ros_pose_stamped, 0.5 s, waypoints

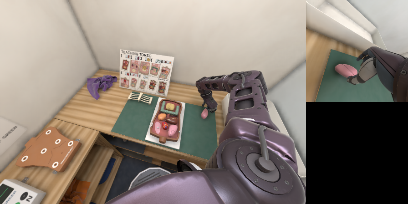R 339 -530 74, 0 0 -100, -92 -40 0, 36, tips 13 6 104, 12 73 105, 6 37 63, -9 33 56, -18 33 50. Base. Camera 119 -34 676, 56 -24 -79, -40 -91 0
pose: {position: {x: 0.3388, y: -0.5303, z: 0.0736}, orientation: {x: 0.837, y: -0.547, z: -0.002, w: 0.001}}
gripper: {position: 0.0362}
thumb: {thumb_x: 0.0126, thumb_y: 0.0057, thumb_z: 0.1044}
index: {index_x: 0.0123, index_y: 0.0725, index_z: 0.1053}
middle: {middle_x: 0.0055, middle_y: 0.0367, middle_z: 0.0625}
ring: {ring_x: -0.0085, ring_y: 0.0333, ring_z: 0.0557}
little: {little_x: -0.0176, little_y: 0.0331, little_z: 0.0497}
base: {forward: 0.0000, left: 0.0000, turn_left: 0.000}

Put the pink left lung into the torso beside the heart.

pose: {position: {x: 0.3387, y: -0.5312, z: 0.0571}, orientation: {x: 0.827, y: -0.562, z: 0.001, w: 0.001}}
gripper: {position: 0.0361}
thumb: {thumb_x: 0.0126, thumb_y: 0.0058, thumb_z: 0.1044}
index: {index_x: 0.0124, index_y: 0.0721, index_z: 0.1053}
middle: {middle_x: 0.0055, middle_y: 0.0367, middle_z: 0.0619}
ring: {ring_x: -0.0086, ring_y: 0.0334, ring_z: 0.0549}
little: {little_x: -0.0173, little_y: 0.0331, little_z: 0.0498}
